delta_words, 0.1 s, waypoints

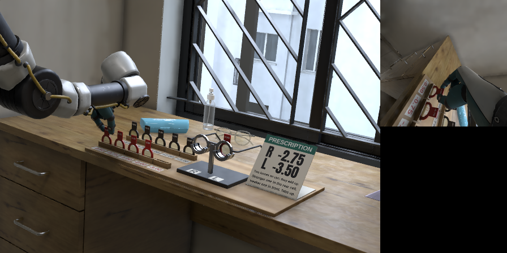R -194 369 1400, 25 90 36, -78 -3 62, 5, tips 15 31 124, 16 60 126, 7 44 69, -10 40 60, -21 40 54. Camera 431, 2 24 97, 100 -8 0

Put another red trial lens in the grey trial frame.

R up 2 tipaway 0 close 5t501509498i502491497m500500497r500501497l500500497
